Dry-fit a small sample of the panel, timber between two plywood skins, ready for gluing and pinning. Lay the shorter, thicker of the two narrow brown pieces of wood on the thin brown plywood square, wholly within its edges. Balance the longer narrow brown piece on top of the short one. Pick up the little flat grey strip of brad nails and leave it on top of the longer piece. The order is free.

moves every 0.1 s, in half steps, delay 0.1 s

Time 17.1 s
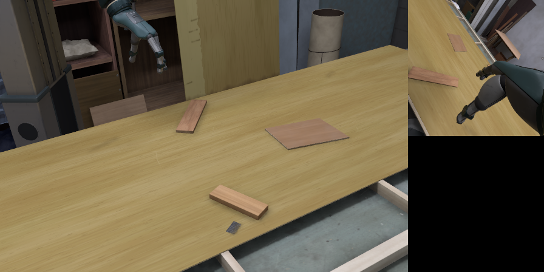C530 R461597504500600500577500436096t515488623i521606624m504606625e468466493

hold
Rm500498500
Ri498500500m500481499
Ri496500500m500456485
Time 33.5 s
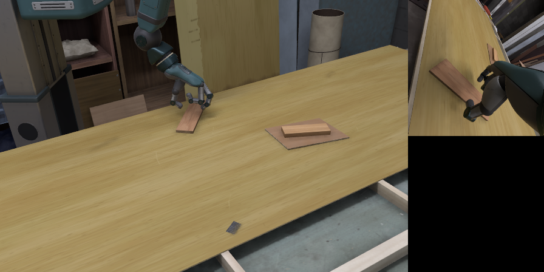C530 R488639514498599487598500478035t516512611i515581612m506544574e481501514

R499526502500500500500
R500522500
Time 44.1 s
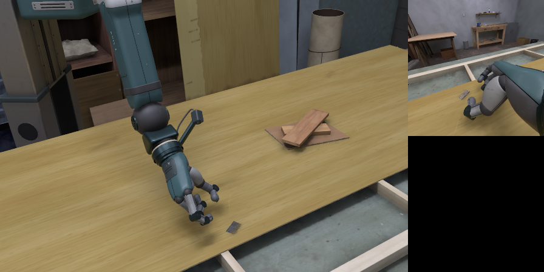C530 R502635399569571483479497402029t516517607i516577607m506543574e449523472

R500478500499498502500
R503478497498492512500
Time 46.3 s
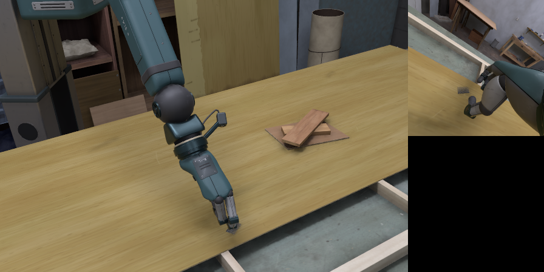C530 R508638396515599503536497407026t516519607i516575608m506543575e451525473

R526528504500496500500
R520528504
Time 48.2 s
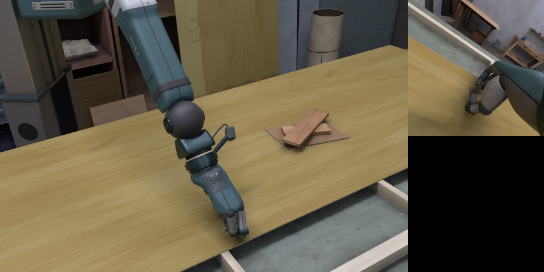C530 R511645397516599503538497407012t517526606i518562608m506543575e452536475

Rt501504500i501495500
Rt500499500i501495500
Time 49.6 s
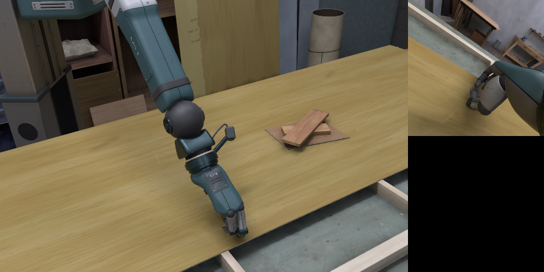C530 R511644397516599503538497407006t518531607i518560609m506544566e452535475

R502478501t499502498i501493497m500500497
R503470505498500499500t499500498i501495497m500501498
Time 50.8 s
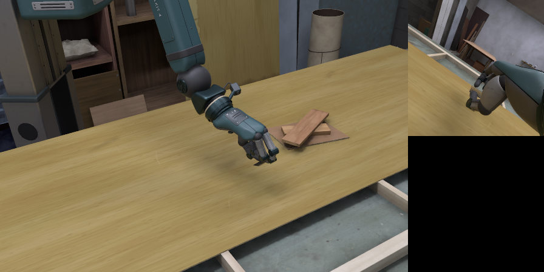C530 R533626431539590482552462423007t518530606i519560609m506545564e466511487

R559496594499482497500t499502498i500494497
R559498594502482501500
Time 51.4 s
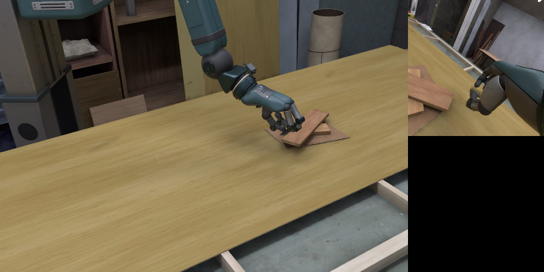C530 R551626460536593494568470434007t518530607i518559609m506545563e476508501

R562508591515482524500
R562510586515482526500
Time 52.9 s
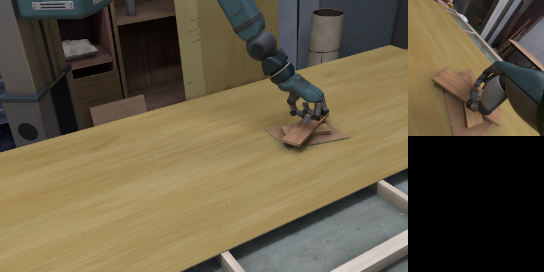C530 R566635484511599511583497444008t517529606i518559608m506544566e484516512

R500520500
R500516500
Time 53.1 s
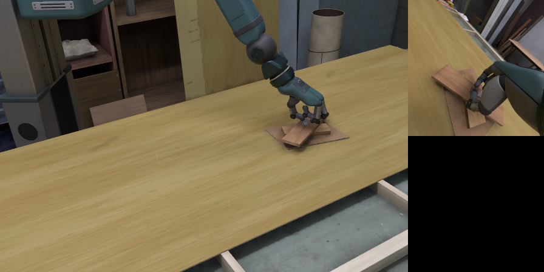C530 R566637484511599511583497444008t517529606i518559608m506544566e484518512

R500508500
hold
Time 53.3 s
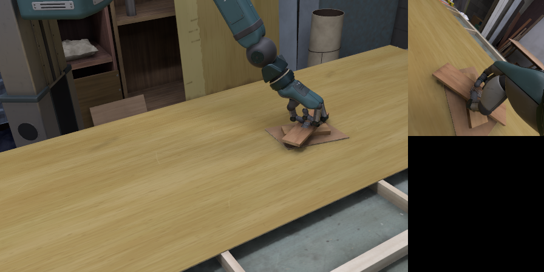C530 R566638484511599511583497444008t517529606i518559608m506544566e484519512

Rt500502499
Ri501496498
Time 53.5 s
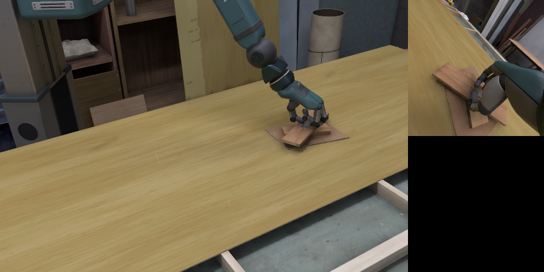C530 R566638484511599511583497444008t517529606i518559608m506544566e484519512

Rt500503499i501495497m500500499
R500500500i501494497m500500498
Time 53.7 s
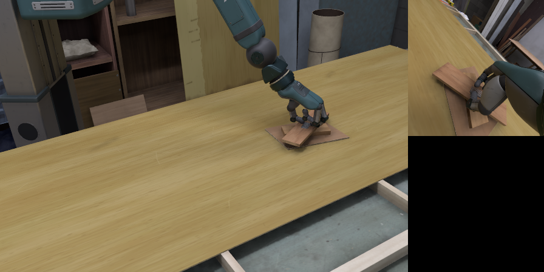C530 R566638484511599511583497444007t517530606i519559608m506544566e484519512

Ri501495498
R500500500t500500499i500498499m500500501
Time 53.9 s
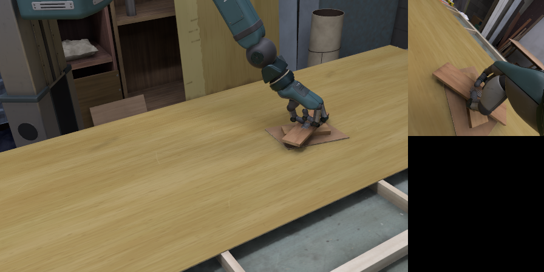C530 R566638484511599511583497444007t518530607i519559609m506545564e484518512

Rt500498500i500501500
Rt500496500i500503500
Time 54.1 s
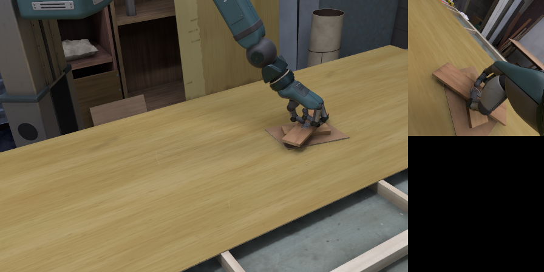C530 R566638484511599511583497444007t518530606i519559609m506544565e484518512

Rt499494500i499506500
Rt499491500i499510499m500499504
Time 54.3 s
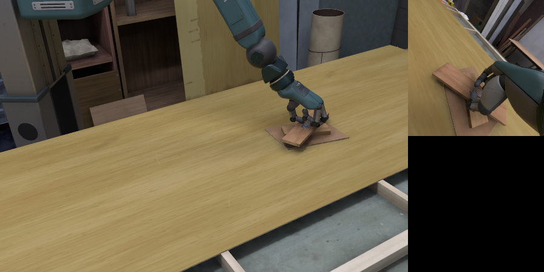C530 R566638484511599511583497444012t517527606i519562609m506545566e484518512

Rt499492500i499508499m500499505
Rt499493500m500500506
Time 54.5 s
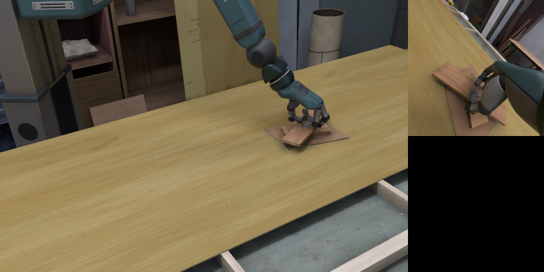C530 R566638484511599511583497444019t517522606i518567608m506544568e484518512

R500498500i499501500m500500504
R500492500t500498500m500500503
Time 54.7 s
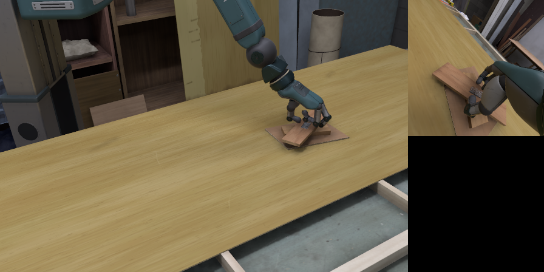C530 R566638484511599511583497444024t516519606i518570608m506544572e484518512

R500480500t500501500
R497462501t501506500
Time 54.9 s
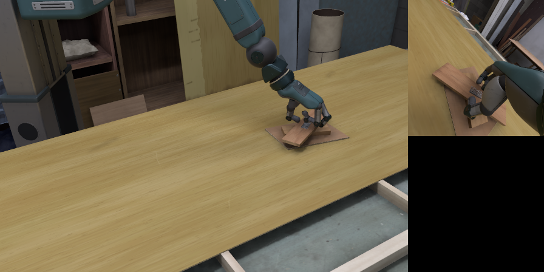C530 R566637484511599511583497444024t516518606i517570608m506544573e484517512

R492444504
R480432508
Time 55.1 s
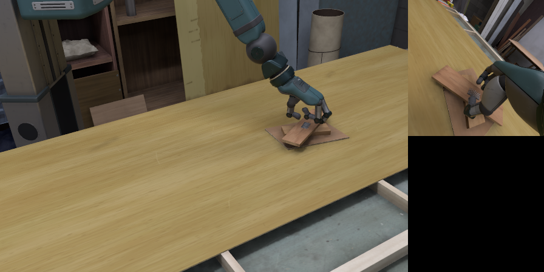C530 R565631484512599511583497444020t517522606i517570608m506544574e483511513

R466426514t500502500
R449430519
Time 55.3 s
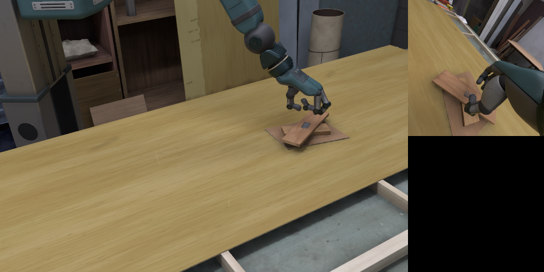C530 R563625485512599511583496444019t517523606i517570608m506544574e481502513

R437438523
R430450527
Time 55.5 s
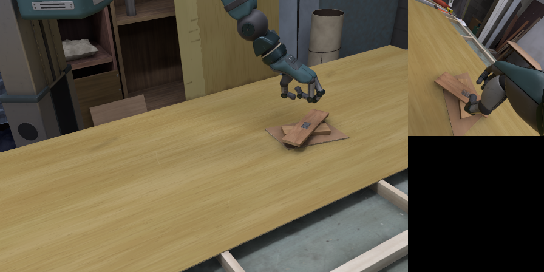C530 R557618487512599511582496444018t517524606i517570608m506544574e478493514

R427460530
R432470528
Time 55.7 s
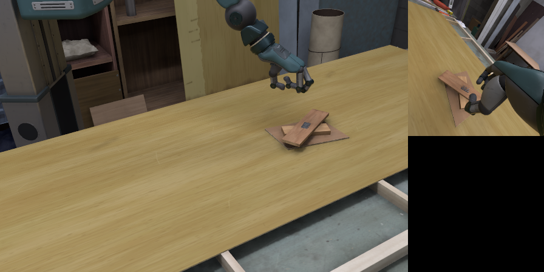C530 R550613490512599511582496443018t517524606i517570608m506544574e475486516

R441478525
R458488518
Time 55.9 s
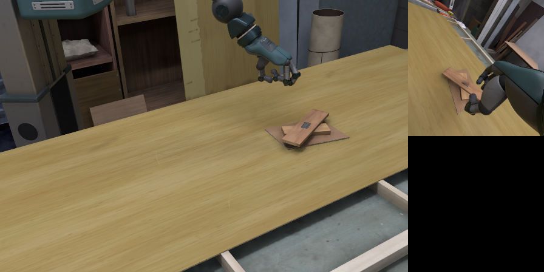C530 R541610493512599511582496443018t517524606i517570608m506544574e473481516

R473494510
R488496504
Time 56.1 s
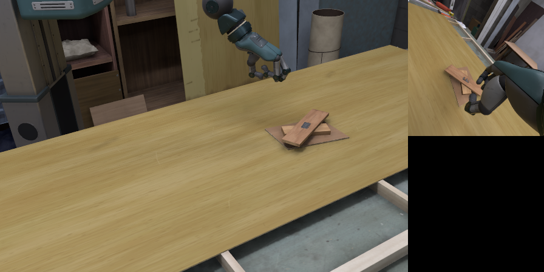C530 R538609494512599511582496443018t517524606i517570608m506544574e472479517

hold
R499500502502500501500
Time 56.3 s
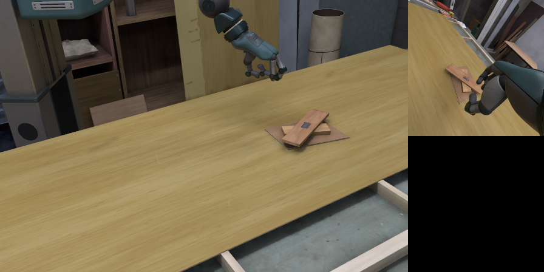C530 R538609494512599511582496443018t517524606i517570608m506544574e471478517

hold
hold
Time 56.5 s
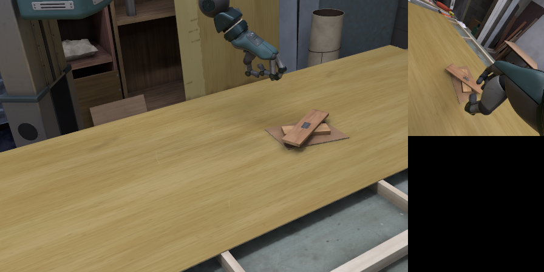C530 R538609495511599511582497443018t517524606i517570608m506544574e471478517

R500500500500500500500
hold
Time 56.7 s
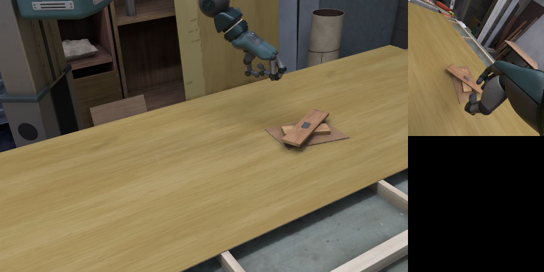C530 R538609495511599511582497443018t517524606i517570608m506544574e471478517

hold
hold
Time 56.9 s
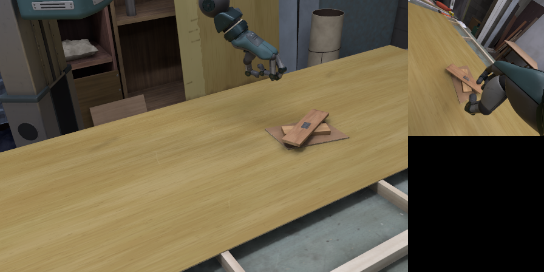C530 R538609495511599511582497443018t517524606i517570608m506544574e471478517

hold
hold
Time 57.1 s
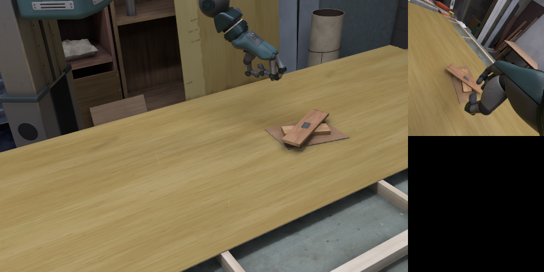C530 R538609495511599511582497443018t517524606i517570608m506544574e471478517

done
